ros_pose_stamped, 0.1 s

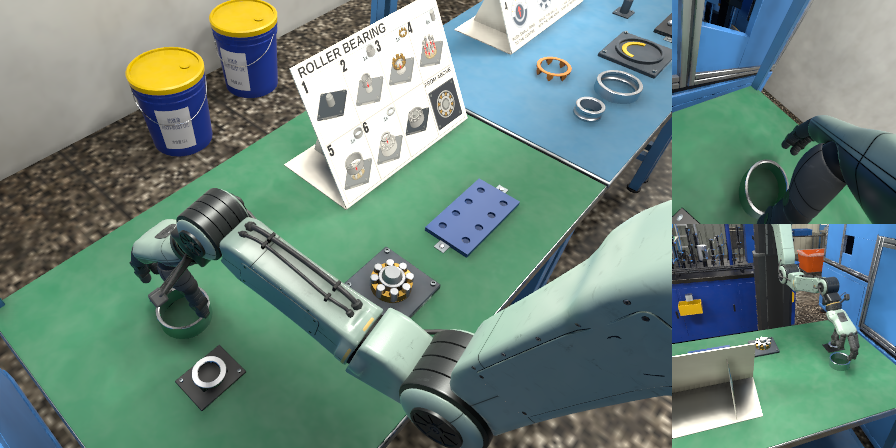R 651 167 86, 0 0 -100, 98 22 0, 103, tips 19 -5 149, 31 118 150, 8 118 150, -14 49 80. Camera 108 288 818, 50 -43 -76, -64 -77 1
pose: {position: {x: 0.6506, y: 0.1671, z: 0.0863}, orientation: {x: -0.624, y: -0.781, z: 0.000, w: 0.001}}
gripper: {position: 0.1034}
thumb: {thumb_x: 0.0191, thumb_y: -0.0048, thumb_z: 0.1486}
index: {index_x: 0.0310, index_y: 0.1177, index_z: 0.1498}
middle: {middle_x: 0.0079, middle_y: 0.1176, middle_z: 0.1498}
ring: {ring_x: -0.0138, ring_y: 0.0489, ring_z: 0.0800}

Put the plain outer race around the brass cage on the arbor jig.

pose: {position: {x: 0.6505, y: 0.1665, z: 0.0823}, orientation: {x: -0.624, y: -0.781, z: 0.000, w: 0.001}}
gripper: {position: 0.1038}
thumb: {thumb_x: 0.0192, thumb_y: -0.0051, thumb_z: 0.1485}
index: {index_x: 0.0312, index_y: 0.1179, index_z: 0.1495}
middle: {middle_x: 0.0078, middle_y: 0.1178, middle_z: 0.1498}
ring: {ring_x: -0.0138, ring_y: 0.0489, ring_z: 0.0801}
